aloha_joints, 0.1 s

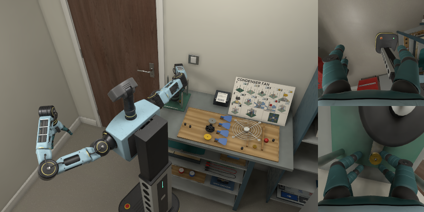R joints 55 95 -82 52 -70 79 99, 238 -718 42, -9 10 -99, 82 57 -2, 36, tips 18 -26 131, 19 27 131, -19 26 131, -19 -26 131. L joints 131 79 -97 121 -65 114 -44, 339 322 313, 0 0 -100, 0 -100 0, 112, tips 19 66 131, 19 -66 131, -19 -66 131, -19 66 131. Torso joints 731. Base. Camera -752 657 1457, 48 -54 -69, -77 -64 -4
[2.292, 1.387, -1.695, 2.106, -1.135, 1.996, -0.765, 1.00, 0.019, 0.066, 0.131, 0.019, -0.066, 0.131, -0.019, -0.066, 0.131, -0.019, 0.066, 0.131, 0.952, 1.663, -1.428, 0.911, -1.219, 1.370, 1.729, 0.32, 0.018, -0.026, 0.131, 0.019, 0.027, 0.131, -0.019, 0.026, 0.131, -0.019, -0.026, 0.131, 0.731, 0.000, 0.000, 0.000]

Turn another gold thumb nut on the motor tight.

[2.292, 1.384, -1.695, 2.106, -1.133, 1.996, -0.762, 1.00, 0.019, 0.066, 0.131, 0.019, -0.066, 0.131, -0.019, -0.066, 0.131, -0.019, 0.066, 0.131, 0.951, 1.690, -1.428, 0.949, -1.244, 1.249, 1.749, 0.31, 0.019, -0.026, 0.131, 0.019, 0.026, 0.131, -0.019, 0.026, 0.132, -0.019, -0.026, 0.131, 0.731, 0.000, 0.000, 0.000]
